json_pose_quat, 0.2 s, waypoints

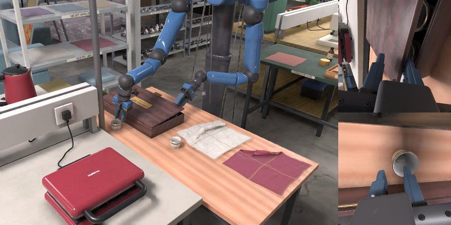R 666 -289 82, -2 -21 -98, -9 -97 21, 30. L 419 -63 104, 79 -29 -54, -51 19 -84, 35. Base. Camera 1909 535 927, -80 -35 -48, -42 91 3
{"right": {"position": [0.666, -0.289, 0.082], "rotation": [0.106, 0.993, -0.047, -0.005], "gripper": 0.030}, "left": {"position": [0.419, -0.063, 0.104], "rotation": [0.274, -0.501, 0.721, -0.392], "gripper": 0.035}, "base": [0.000, 0.000, 0.000]}

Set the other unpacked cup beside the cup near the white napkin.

{"right": {"position": [0.666, -0.293, 0.057], "rotation": [0.105, 0.993, -0.047, -0.004]}, "left": {"rotation": [0.275, -0.500, 0.721, -0.392], "gripper": 0.034}}
